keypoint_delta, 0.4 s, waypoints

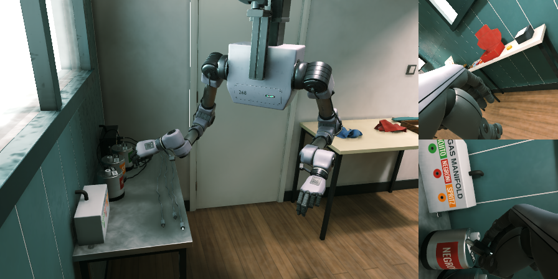R -326 663 1317, -54 71 45, -77 -22 -59, 10, tips 14 35 124, 22 62 125, 5 59 125, -12 43 56, -28 40 51. L 370 677 959, -15 95 -28, 55 32 77, 34, tips 15 -23 124, 23 -72 125, 5 -72 125, -11 -40 66, -27 -38 60. Base. Camera 878, 1 38 92, 100 -3 0

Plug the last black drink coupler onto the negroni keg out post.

R473516515422414500448421503t504528488i499484495m500487494r500500500l500500500 L500500500502501503497498496t500500500i500500500m500500500r500500500l500500500 B500500500
